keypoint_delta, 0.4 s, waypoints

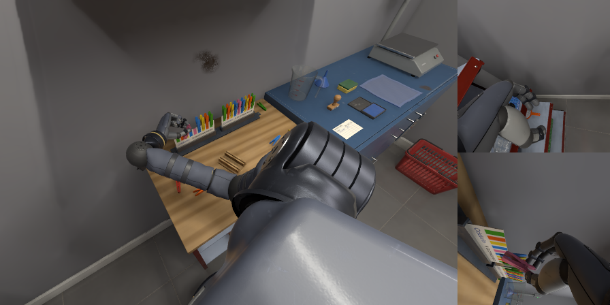R -158 503 515, 74 45 49, -45 -21 87, 9, tips 14 34 124, 24 57 125, 6 58 125, -10 42 56, -22 41 51. L -610 453 -108, 0 100 0, 93 0 -35, 36, tips 15 -21 124, 24 -72 125, 6 -73 125, -10 -40 66, -21 -39 60. Base. Head -58 52. Camera 663, 0 79 62, 100 0 0

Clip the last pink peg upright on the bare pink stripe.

R462523516518407526521417509t504525490i497487494m499489494r500500500l501499500 L502500500494500503502499500t500501500i500500500m500500500r500500499l500500500 B500500500
